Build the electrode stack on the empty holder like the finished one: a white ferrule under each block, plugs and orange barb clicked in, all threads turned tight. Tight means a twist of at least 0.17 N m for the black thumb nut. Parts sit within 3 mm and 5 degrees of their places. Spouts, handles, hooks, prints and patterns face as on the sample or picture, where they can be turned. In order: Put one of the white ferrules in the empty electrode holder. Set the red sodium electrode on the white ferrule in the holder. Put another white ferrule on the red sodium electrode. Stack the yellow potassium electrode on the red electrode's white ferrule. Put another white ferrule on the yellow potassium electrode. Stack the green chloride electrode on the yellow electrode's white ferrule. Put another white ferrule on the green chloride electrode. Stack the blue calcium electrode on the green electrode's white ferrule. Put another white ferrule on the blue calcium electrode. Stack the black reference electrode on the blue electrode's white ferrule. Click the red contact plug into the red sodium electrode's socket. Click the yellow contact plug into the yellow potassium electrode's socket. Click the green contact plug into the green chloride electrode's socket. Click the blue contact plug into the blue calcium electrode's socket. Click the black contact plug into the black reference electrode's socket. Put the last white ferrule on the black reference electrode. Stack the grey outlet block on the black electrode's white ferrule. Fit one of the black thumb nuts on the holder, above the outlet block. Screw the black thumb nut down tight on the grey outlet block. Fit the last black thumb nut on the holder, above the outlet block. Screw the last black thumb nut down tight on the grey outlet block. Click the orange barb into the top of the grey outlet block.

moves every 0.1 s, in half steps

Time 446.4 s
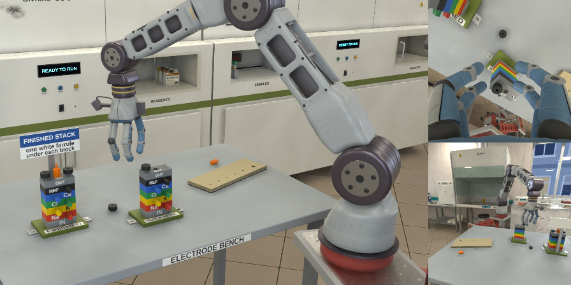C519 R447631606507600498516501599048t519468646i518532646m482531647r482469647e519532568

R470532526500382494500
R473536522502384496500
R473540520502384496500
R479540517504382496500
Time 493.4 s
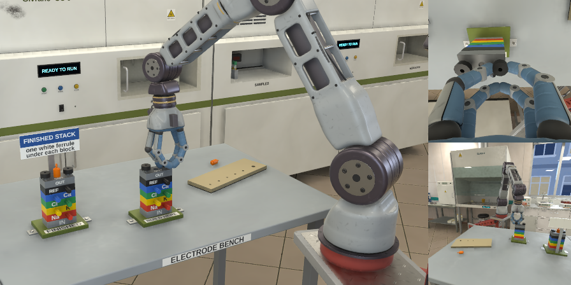C519 R474637604508599489584499554017t517485646i518518646m482505642r482495642e534522568

R498502498500528500500t502536476i500450463m500462469r500537469
Ri500451464m500463470r500537470
Rt503535477r500536471
R500500498500506498500
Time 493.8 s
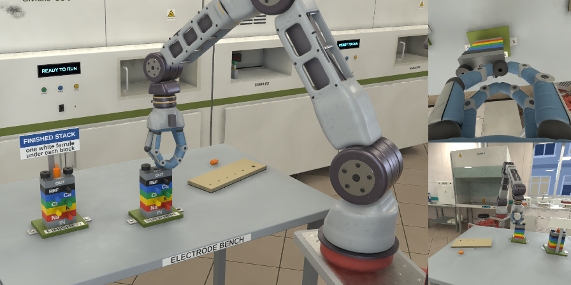C519 R474637604506599488589500545017t516485646i518518646m482504642r482495642e534522568

R498500498500524498500
R496500498498540500500
R496500498498534500500
Ri499451464r500537470
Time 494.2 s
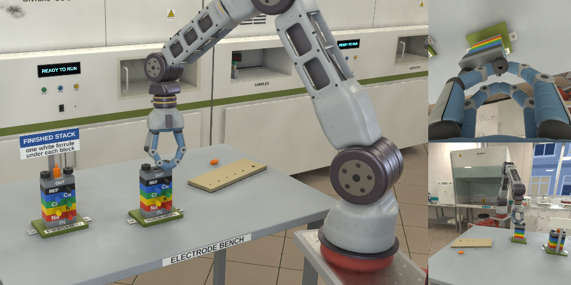C519 R473637603505599486596499527015t517487645i518517645m482504642r482495642e534522568

R498500506t502535476i499450462m500462468r500538468
Ri499449461m500462467
R498500506502502502500t502528484i499458474m500469477r500531477
Rt501510496i499484494m500488494r500512494
R498500508502504500500t500499500i500500501m500500501r500501500
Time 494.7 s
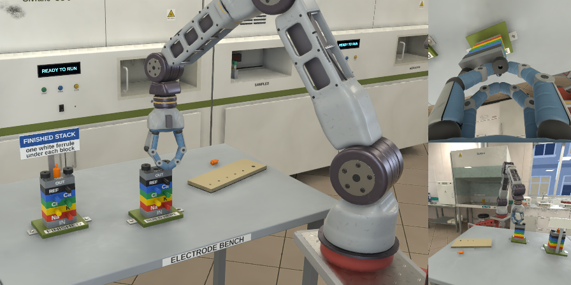C519 R473637603504599486596500526016t517486645i518517646m482505642r482495642e534522568

Rr500499500
Rt500500499i500500499m500500499
Ri500500499m500500499r500500499
Rt501499499i500502499m500502499r500499499
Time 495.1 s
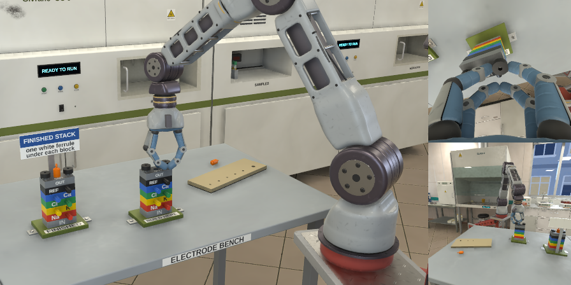C519 R473637604504599487597499525021t516483646i518520646m482507643r482493643e534522568

Rt501494500i500506500m500510501r500491501
Rt502488501i500511500m500517503r500484503
R500494500t502485501i500510500m500518503r500482503
R500488500t501489501i500505500m500513502r500487502
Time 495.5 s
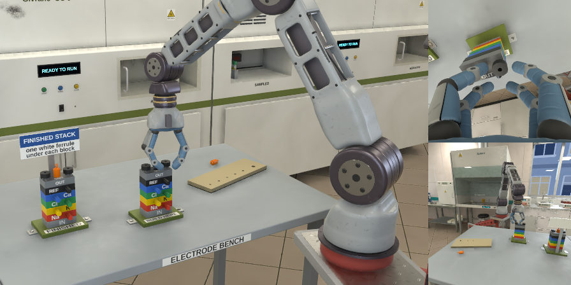C519 R473637604504599487597499525036t518475646i518527646m482518645r482482645e534522568

R500478500t500497500i500501500
R500470500t500503501i500498501m500504501r500496501
R500470500
R500476500t500502500i500499500
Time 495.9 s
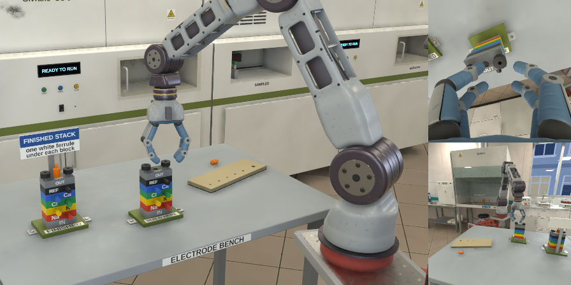C519 R473632604504599487597499525044t519470647i518530647m482528646r482472646e536521567

R500486500
hold
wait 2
Rt500498501i500502501m500503501r500497501
Rt500487503i500513503m500513503r500487503
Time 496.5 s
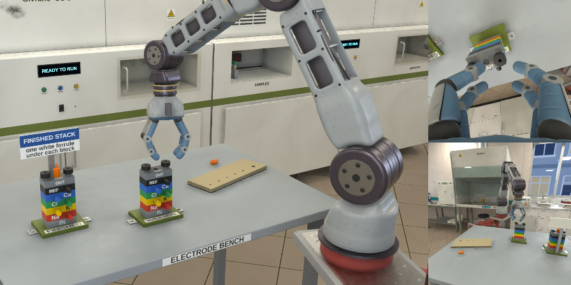C519 R473630604504599487597499525043t519470647i518529647m482529647r482471647e537520566

Rt500475503i500529503m500529503r500471503
Rt500464500i500538500m500538499r500462500
Rt500468497i500532497m500532497r500468497
hold
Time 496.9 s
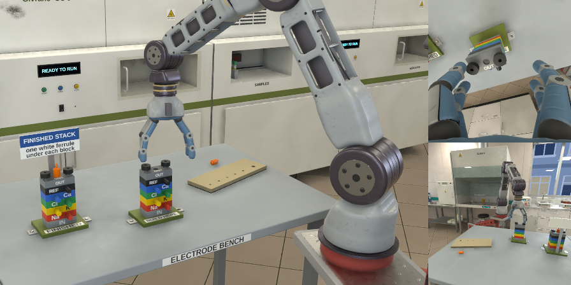C519 R473630604504599487597499525118t519433649i518567649m482567649r482433649e537520566

Rt500493498m500507498
Rt500498499m500502499
hold
R500498500t500508500i500497500m500497500r500503500
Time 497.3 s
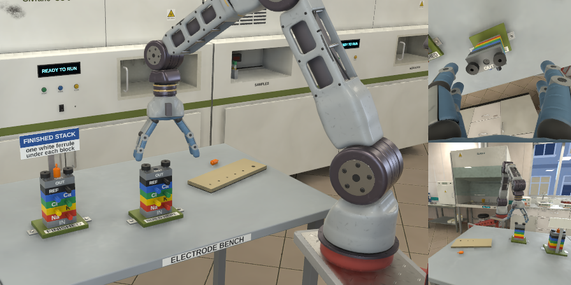C519 R473630604504599487597499525126t519426646i518574647m482574647r482426647e537520566

R500494502t500512500i500493500m500493500r500507500
R505490514500496500500t500512500i500491500m500491500r500509500
R514490537500492500500t500508499i500490499m500490499r500510499
R524500568502476502500t500506500i500490499m500490499r500510499
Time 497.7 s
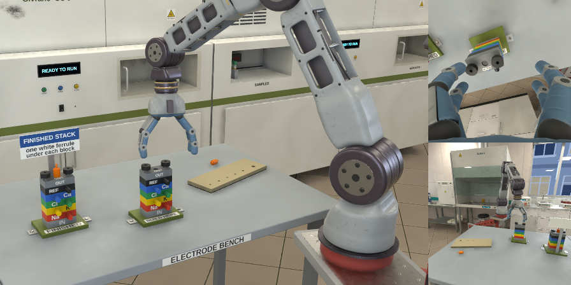C519 R474628607505599487596499527108t519440647i518563647m482563647r482437647e538520568

R536516600504450502500t500504500i500490499m500490499r500510499
R545530623504426502500t500504500i500490500m500490500r500510500
R546532631504414502500t500505500i500489500m500489500r500511500
R546532631506410504500t500507500i500489498m500489498r500511498
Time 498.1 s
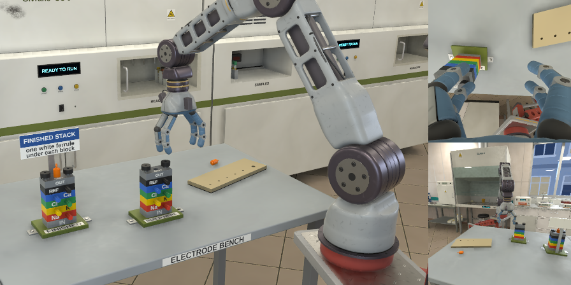C519 R482633631507599492573500568089t519446647i518551646m482551646r482449646e537526579

R548532631506410504500t500508500i500488494m500488494r500511494
R548532631504410504500t500508500i500489489m500489489r500511489
R548530631504410504500t500508497i500489487m500490487r500511487
R548532631504408506500t500508493i500490490m500490490r500510490
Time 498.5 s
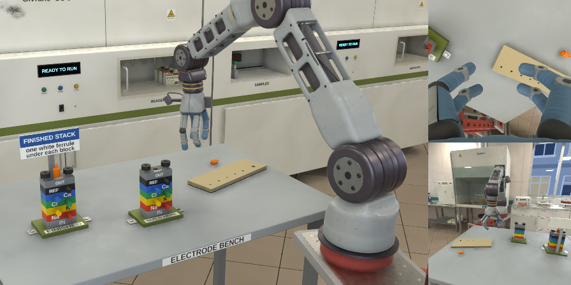C519 R492639659507600499517500599063t519456646i518535636m482535636r482465636e538534593

R548534631502408506500t500508490i500491495m500491495r500509495
R546540629500410506500t500509487i500497498m500496498r500503498
R547546627500410506500t500509491i500496500m500496500r500504500
R545556623500414506500t500509495i500498500m500498500
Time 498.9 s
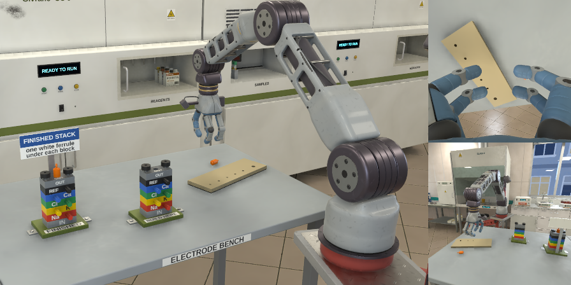C519 R501647687502600501453500588043t519468632i518527631m482527631r482472631e541548610

R541568617500422504500t500505501i500496499m500496499r500504499
R534576596500444502500t500506501i500484493m500483493r500517493
R524580568500470502500t500495499i500500501m500500501r500500499
R514568539t500498499i500504502m500504502r500496502
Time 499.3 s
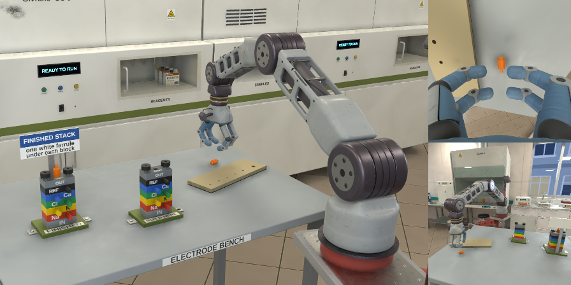C519 R508662707499600500422500562028t519474632i518518628m482517628r482483627e543569625

R507550516t500501499i500506503m500507503r500493503
R502526506i500504500m500504500r500496501
R500512500i500502500m500502500
hold
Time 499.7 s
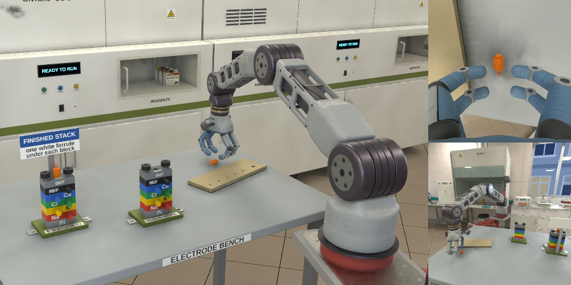C519 R509670710499600500421499562035t519474631i518525630m482525630r482475630e543575628

hold
hold
R500512500500500498500t500504500i500497500m500497500r500503500
R502524502500500496500t500506500i500495500m500495500r500505500
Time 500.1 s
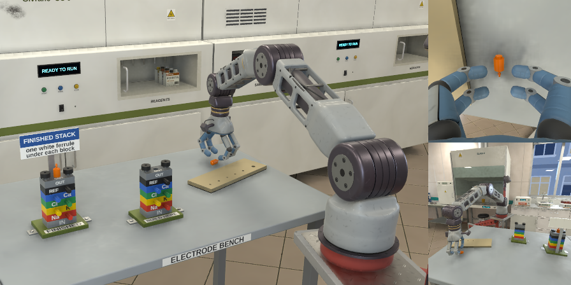C519 R509671709500600500421500562031t519477631i518524630m482524630r482476630e543575628

R502528500
R502522500i500495500m500495500r500505500
R500516500t500502500i500495500m500495500r500505500
R500512500i500495500m500495500r500505500
